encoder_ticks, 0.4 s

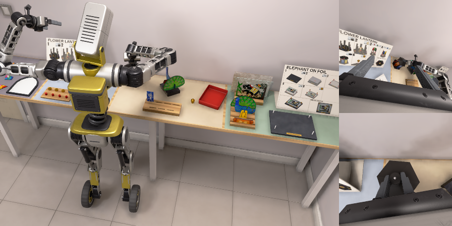R joints 87 37 -99 104 -127 64 68, 539 -108 172, 55 10 -83, 17 -99 0, 29. L joints 5 83 59 125 -66 86 40, 325 308 529, 74 -45 -51, -26 -88 40, 110. Torso joints 463. Base. Camera -1220 -496 1376, 73 5 -69, 9 -100 3
3034,2464,920,3230,603,2776,2826,29,2101,2989,2717,3465,1296,3026,2507,110,463,0,0,2048

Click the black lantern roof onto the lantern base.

3013,2455,913,3211,587,2764,2827,19,2099,2991,2713,3462,1294,3021,2505,110,462,0,0,2048
